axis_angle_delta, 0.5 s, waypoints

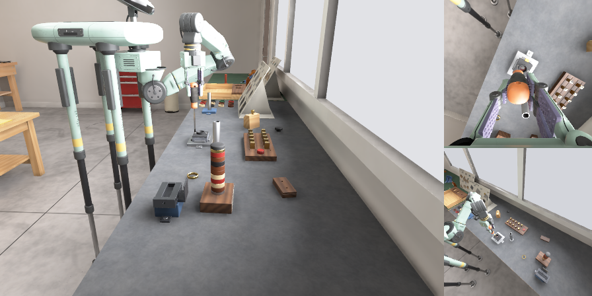R 492 -188 211, 0 0 -100, 79 62 0, 31. Base. Camera 877 -1285 417, -22 91 -36, 97 24 0

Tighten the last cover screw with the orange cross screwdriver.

position: -0.3 -0.2 -0.3; rotation: 0.00 0.00 -1.00 65.9; gripper: 2.2
base: 0.0 0.0 0.0
